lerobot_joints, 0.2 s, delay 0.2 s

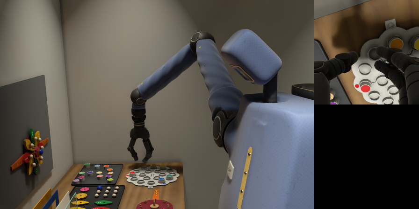R joints 9 125 -53 102 -43 26 -55, 347 -917 66, 0 -1 -100, -85 53 0, 31, tips 0 -27 177, 15 26 178, -15 27 178. Torso joints 573. Base. Camera 523 941 707, -15 -97 -18, -99 15 -4
{"j1.pos": 9.2, "j2.pos": 125.5, "j3.pos": -53.0, "j4.pos": 101.6, "j5.pos": -43.3, "j6.pos": 25.9, "j7.pos": -55.1, "grip.pos": 21, "thumb_x.pos": 0.0, "thumb_y.pos": -27.5, "thumb_z.pos": 177.0, "index_x.pos": 15.2, "index_y.pos": 26.1, "index_z.pos": 178.3, "middle_x.pos": -15.2, "middle_y.pos": 26.6, "middle_z.pos": 178.0, "t1.pos": 572.7, "forward.pos": 0.0, "left.pos": 0.0, "turn_left.pos": 0.0}

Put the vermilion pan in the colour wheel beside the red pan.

{"j1.pos": -1.6, "j2.pos": 119.5, "j3.pos": -36.6, "j4.pos": 91.3, "j5.pos": -50.8, "j6.pos": 27.7, "j7.pos": -49.5, "grip.pos": 21, "thumb_x.pos": 0.0, "thumb_y.pos": -27.3, "thumb_z.pos": 176.9, "index_x.pos": 15.2, "index_y.pos": 25.8, "index_z.pos": 178.2, "middle_x.pos": -15.2, "middle_y.pos": 26.6, "middle_z.pos": 177.9, "t1.pos": 572.7, "forward.pos": 0.0, "left.pos": 0.0, "turn_left.pos": 0.0}
